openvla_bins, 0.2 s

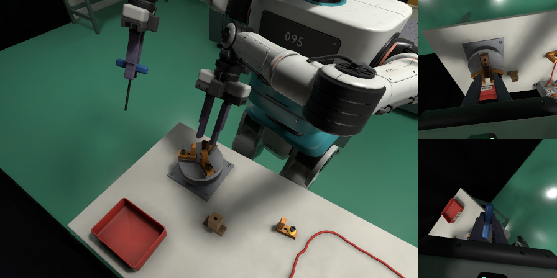R -212 -179 657, -29 85 44, 1 -45 89, 17. L -5 -6 658, -28 87 41, 83 43 -35, 32. Base. Camera 634, 2 -65 -76

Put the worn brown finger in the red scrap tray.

128 128 128 128 128 128 0 126 137 139 126 130 129 63 128 128 128
